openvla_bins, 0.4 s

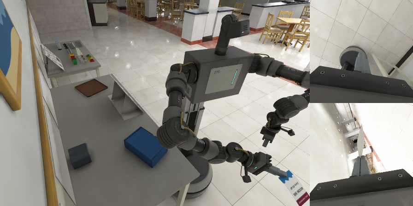R 530 297 679, 90 37 -21, -11 68 72, 0. L 659 249 977, 6 83 56, -67 45 -60, 0. Base. Camera 1764, 3 -79 -62

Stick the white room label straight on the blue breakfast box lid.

128 128 128 128 128 128 0 128 128 128 128 128 128 0 178 123 88
